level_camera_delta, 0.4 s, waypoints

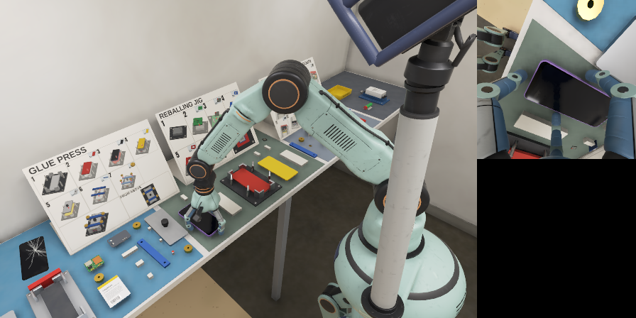R -114 819 745, 1 100 0, -75 0 66, 102, tips 0 -59 146, 51 30 146, -51 29 146. Base. Camera 839, -1 59 80, 100 1 0

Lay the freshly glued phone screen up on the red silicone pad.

R500500500500500500485t500506500i492495500m508496500 B500500500
